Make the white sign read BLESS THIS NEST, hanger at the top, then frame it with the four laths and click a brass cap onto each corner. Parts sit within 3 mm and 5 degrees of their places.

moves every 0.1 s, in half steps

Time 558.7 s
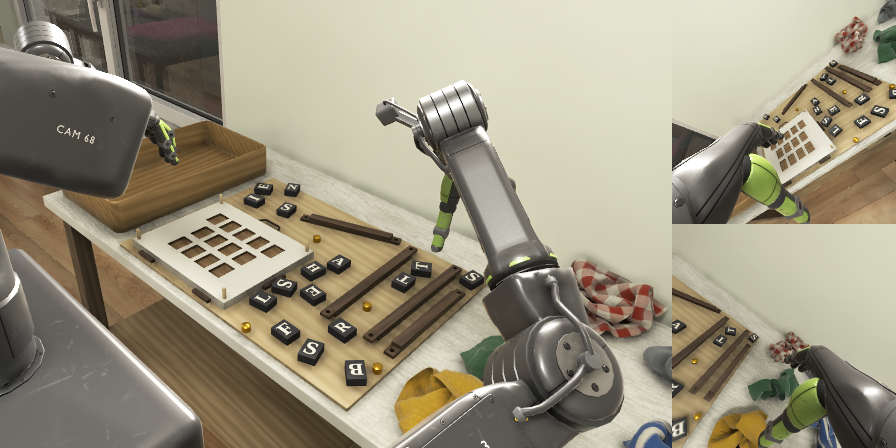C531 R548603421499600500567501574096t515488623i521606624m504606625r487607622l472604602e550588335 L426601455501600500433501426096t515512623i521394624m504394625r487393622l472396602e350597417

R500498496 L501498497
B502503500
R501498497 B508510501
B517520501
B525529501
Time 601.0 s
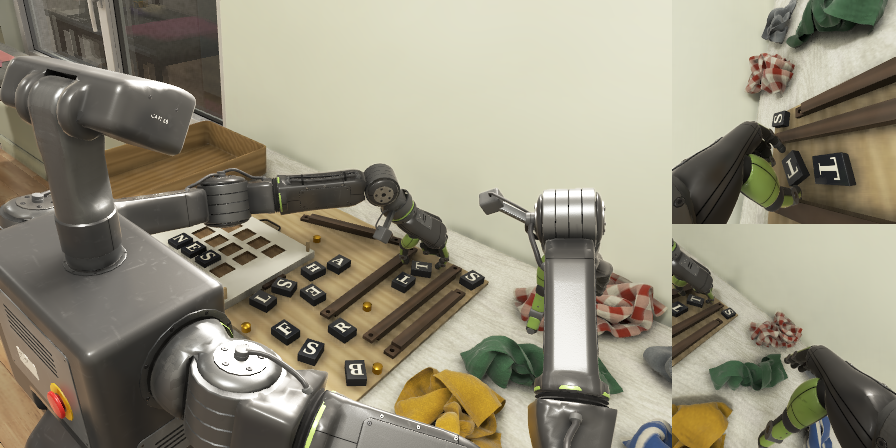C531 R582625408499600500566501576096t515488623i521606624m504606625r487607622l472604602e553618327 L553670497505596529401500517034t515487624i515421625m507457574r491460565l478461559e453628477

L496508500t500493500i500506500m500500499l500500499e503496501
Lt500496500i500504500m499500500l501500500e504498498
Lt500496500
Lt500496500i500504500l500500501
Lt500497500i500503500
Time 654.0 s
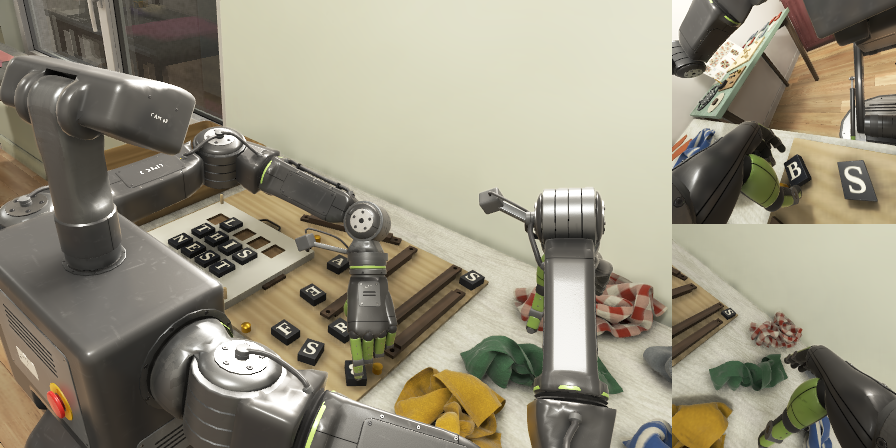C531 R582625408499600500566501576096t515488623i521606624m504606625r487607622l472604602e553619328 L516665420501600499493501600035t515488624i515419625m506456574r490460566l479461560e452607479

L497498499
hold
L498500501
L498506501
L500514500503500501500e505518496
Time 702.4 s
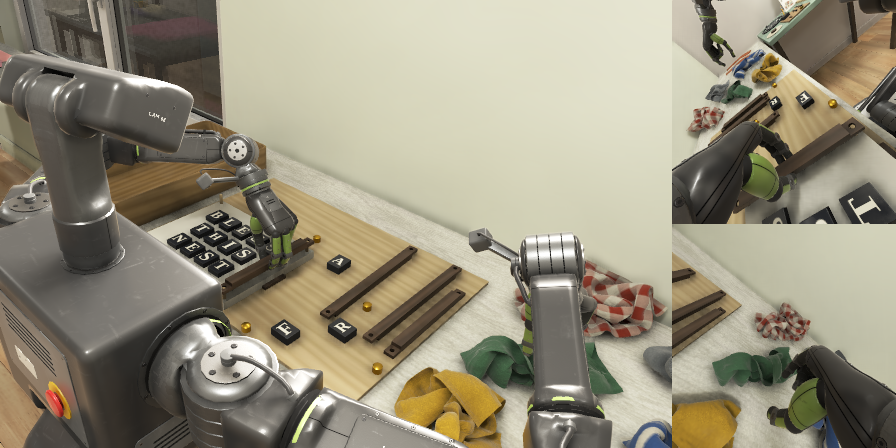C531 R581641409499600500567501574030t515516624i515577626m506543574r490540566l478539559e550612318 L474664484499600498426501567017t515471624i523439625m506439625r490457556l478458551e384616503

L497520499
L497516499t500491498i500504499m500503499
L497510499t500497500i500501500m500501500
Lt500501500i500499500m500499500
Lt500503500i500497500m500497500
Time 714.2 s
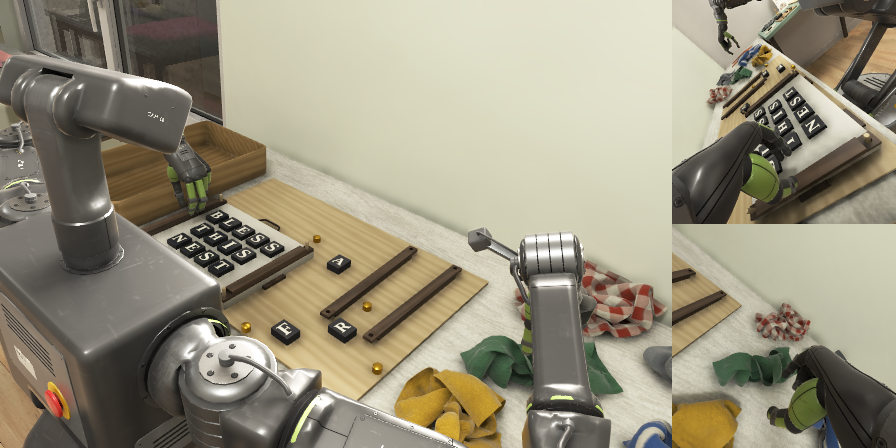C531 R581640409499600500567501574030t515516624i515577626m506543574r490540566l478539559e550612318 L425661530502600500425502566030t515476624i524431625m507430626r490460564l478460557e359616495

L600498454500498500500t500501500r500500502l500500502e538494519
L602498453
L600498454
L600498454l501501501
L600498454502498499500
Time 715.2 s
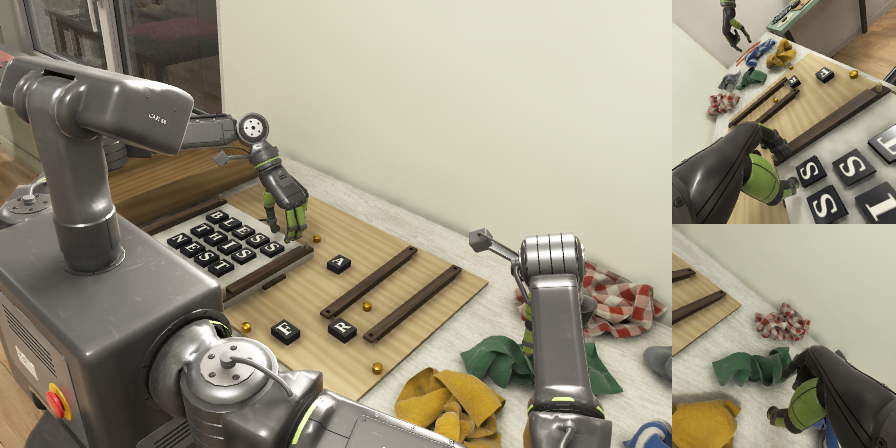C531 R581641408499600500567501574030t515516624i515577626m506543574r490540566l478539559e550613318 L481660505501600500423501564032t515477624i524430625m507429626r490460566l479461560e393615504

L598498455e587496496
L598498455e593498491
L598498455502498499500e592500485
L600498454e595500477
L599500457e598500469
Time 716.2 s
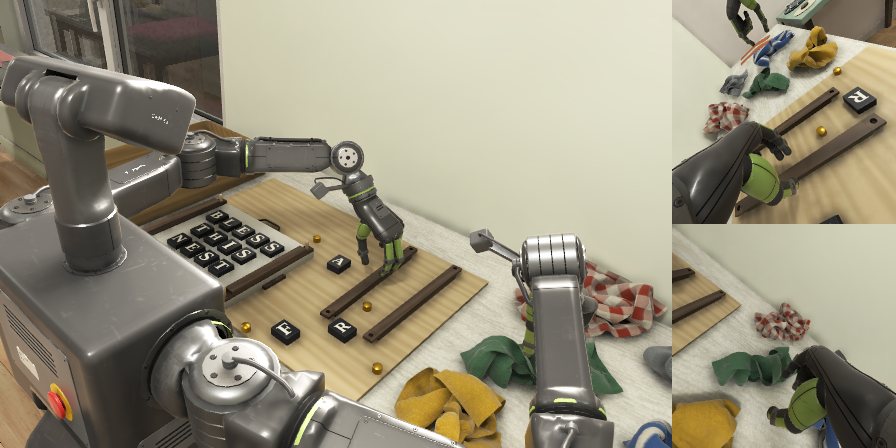C531 R582641408499600500567501574030t515516624i515577626m506543574r490540566l478539559e550612318 L528664485501600500422500563032t515477624i524430625m507429626r490460566l479461560e436616492

L496508500500500500500
hold
hold
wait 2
L496498502
L495498503
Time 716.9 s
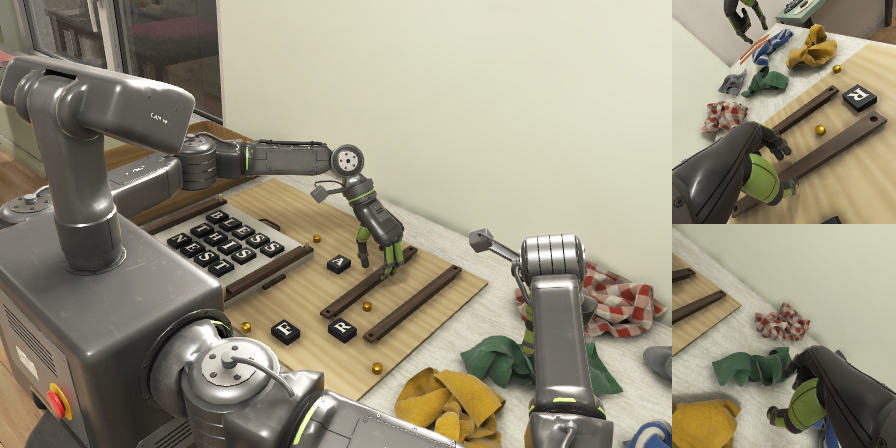C531 R581641408499600500567501574030t515516624i515577626m506543574r490540566l478539559e550612318 L527666485500600500422500563032t515477624i524430625m507429626r490460566l479461560e436617492

hold
L496498500
hold
hold
L497506499
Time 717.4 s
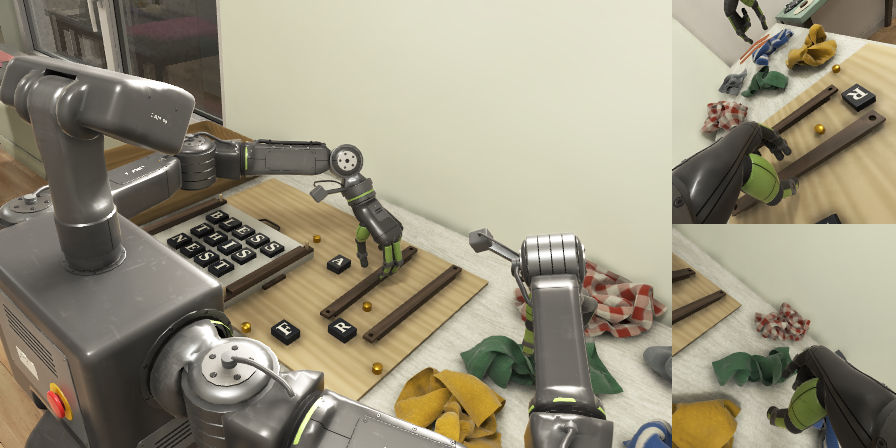C531 R581641408499600500567501574030t515516624i515577626m506543574r490540566l478539559e550612318 L527666486500600500422500562032t515477624i524430625m507429626r490460566l479461560e436617492

L497514499
L497522499
L497526499t500495500i500505500m500506500
L497520499
L497510499t500495500i500505500m500506500
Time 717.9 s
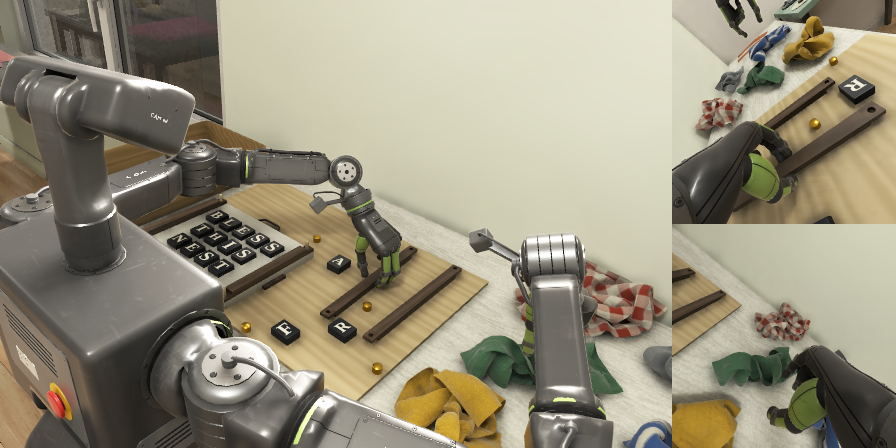C531 R581641408499600500567501574030t515516624i515577626m506543574r490540566l478539559e550612318 L527672485500600500422500562023t515473624i524434625m507434626r490460566l479461560e436620492

Lt500496500i500505500m500506500
Lt500496500i500505500m500506500
Lt500498500i500505500m500503499
L498498501i500501500
Lt500493498i499502499m500503498r500500499l500500499
L497496499t501488497i499504499m499505498r500500497l500500497
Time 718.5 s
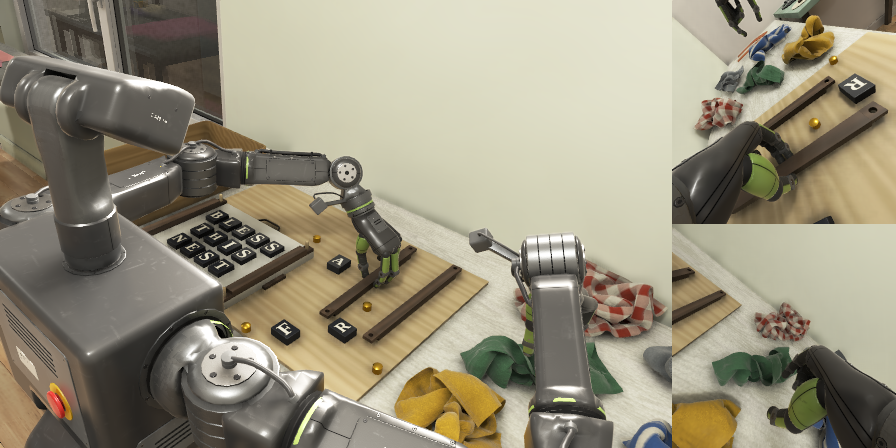C531 R581641408499600500567501574030t515516624i515577626m506543574r490540566l478539559e550612318 L527672486500600500422500562019t515471625i524438626m507438625r490460566l479461559e436620492

L497488499t501487496i499505498m499506498l501500497
L496474502i499506498m499507497r500500497
L495456503502498499500m500507498r500500497l501499498
L491444504500494500500l500500498
L474444515500484500500r500500497l500500498e468464517
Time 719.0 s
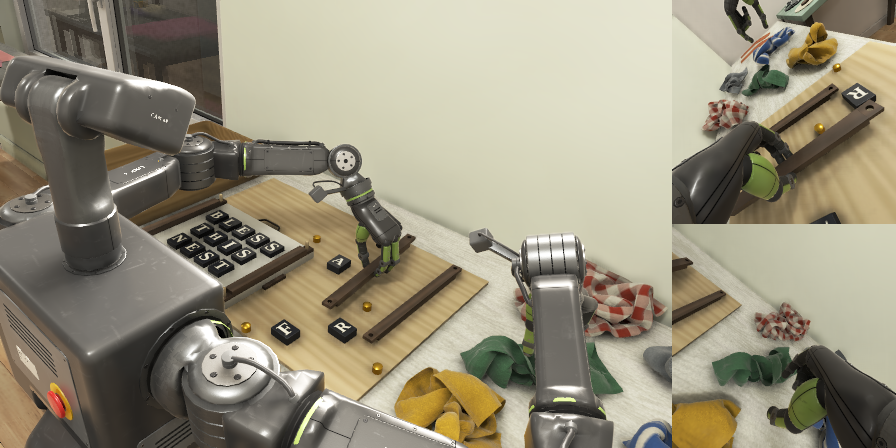C531 R581641408499600500567501574030t515516624i515577626m506543574r490540566l478539559e550612318 L526664486500600500421500561017t515470624i523438625m506438626r490460562l479460555e435616493

L457456527500472500500r500500497l500500498e442462528
L447472537499466498500e431474531
L443488538499464498500t500488497r500499497l500499498e429482527
L444496540500462500500e428480521
L445500538498462501500
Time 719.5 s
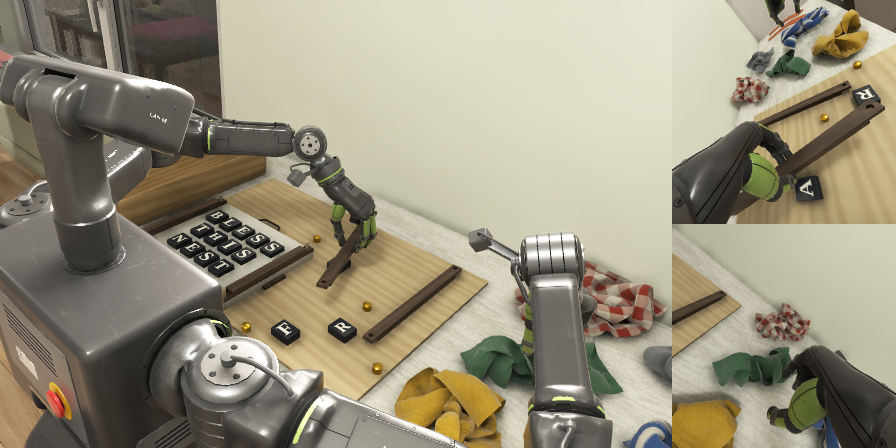C531 R581641409499600500567501574030t515516624i515577626m506543574r490540566l478539559e549613318 L513658495501600500406501534017t515470624i523438625m506438626r490459558l479460552e416609501

L445498538498460501500r499499499l500499499
L443496538500460500500
L441496539500462500500
L443498538500462500500r500499499l500499499
L443500538500462500500e449482500
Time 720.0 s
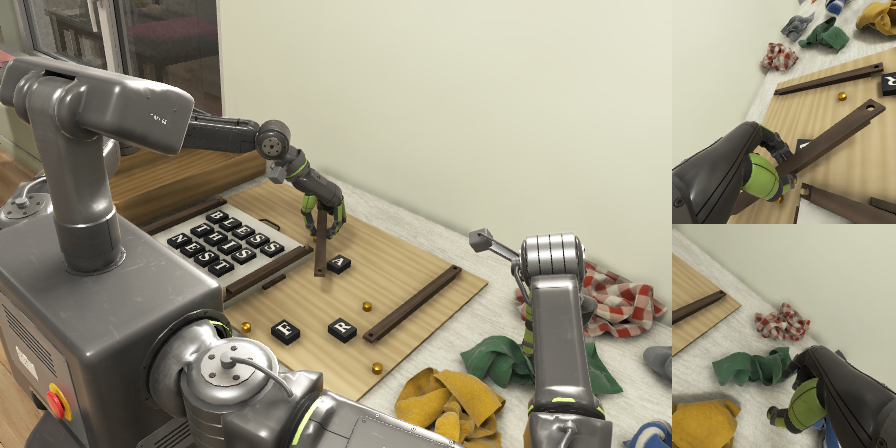C531 R581641408499600500567501574030t515516624i515577626m506543574r490540566l478539559e550613318 L498658506501600500400501497017t515470624i523438625m506438626r490458557l478458551e398605503

L443498538500462500500e450480497
L443496538500462500500
L445498538500462500500
L444498540500460500500
L444498540499460503500
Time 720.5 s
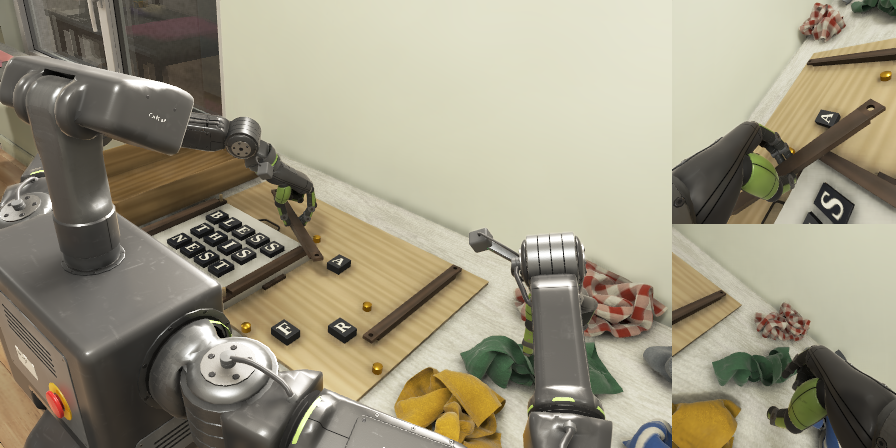C531 R581641408499600500567501574030t515516624i515577626m506543574r490540566l478539559e549613318 L483658517501600500408501461017t515470624i523438625m506438626r490458556l478458551e384602502

L445498538499462503500
L445498538500462500500
L443498538500462500500e463498491
L447498537500464500500e467496491
L458504529501470502500
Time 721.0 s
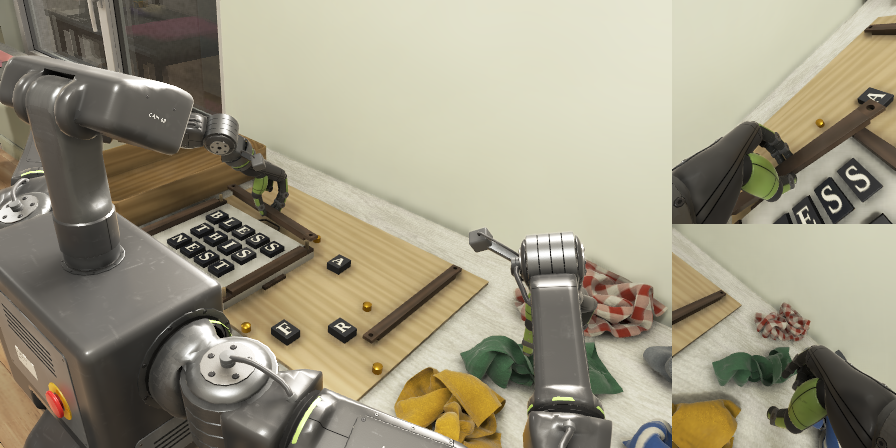C531 R581641408499600500567501574030t515516624i515577626m506543574r490540566l478539559e549612318 L468658527501600499427500431017t515470624i523438625m506438626r490458556l478458551e374602500

L469512519501478502500
L485516510
L495514503500498500500
L497508499
hold
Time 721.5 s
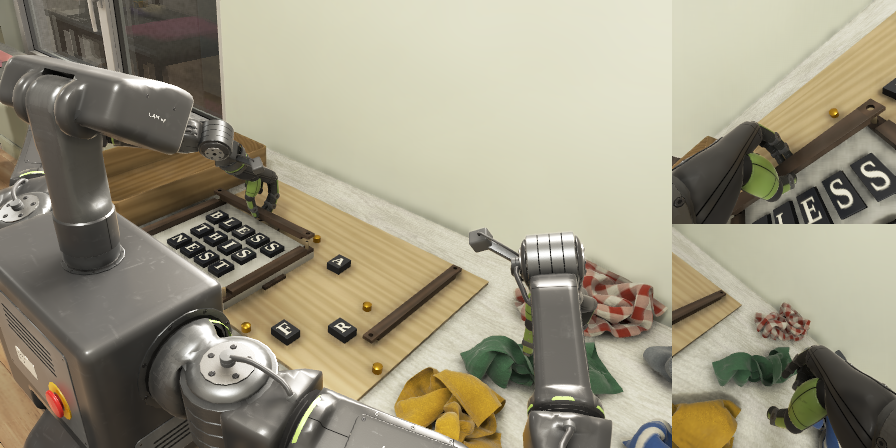C531 R581641409499600500567501574030t515516624i515577626m506543574r490540566l478539559e550612318 L464662530501600499435500424017t515470624i523438625m506438626r490458556l478458551e373604500

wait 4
L499496498
L501496497
hold
hold
hold
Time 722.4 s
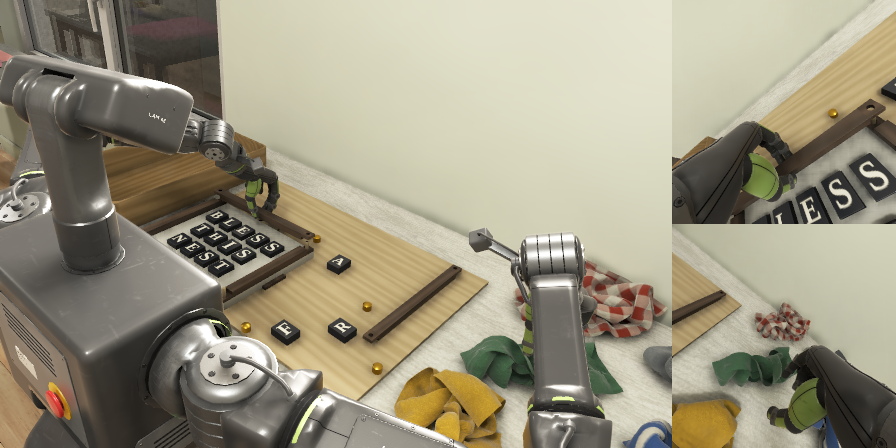C531 R581641408499600500567501574030t515516624i515577626m506543574r490540566l478539559e549612318 L465662530501600499434500425017t515470624i523438625m506438626r490458556l478458551e373604500

L497500499503500501500
L497502499505502502500
L499504498504502500500
L499506498
L497506499
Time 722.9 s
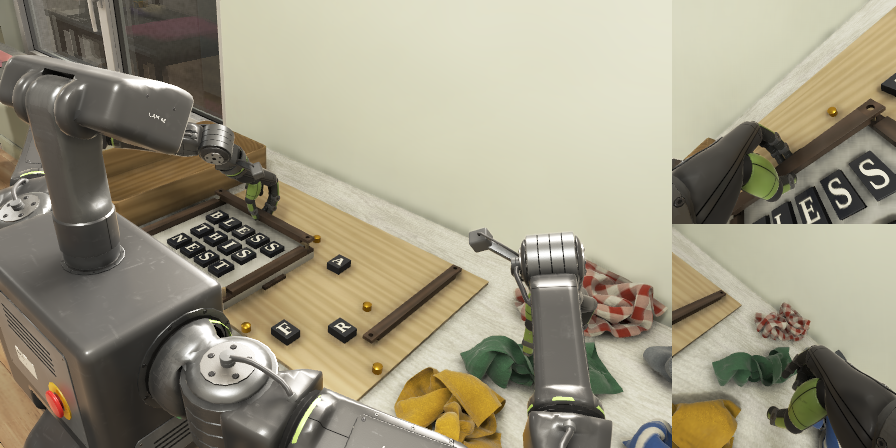C531 R581641408499600500567501574030t515516624i515577626m506543574r490540566l478539559e549612318 L465663530500600502434502425017t515470624i523438625m506438626r490458556l478458551e373604500

L497506499
L496504497
L496502495
L498502501
L502504504
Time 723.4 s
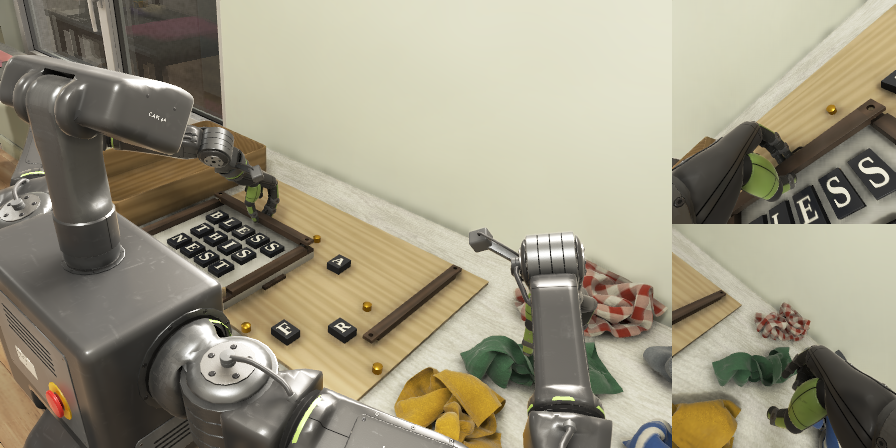C531 R581641408499600500567501574030t515516624i515577626m506543574r490540566l478539559e549612318 L464665530500600502434502425017t515470624i523438625m506438626r490458556l478458551e373605500

hold
hold
hold
L500500500
L499504498
L497508499
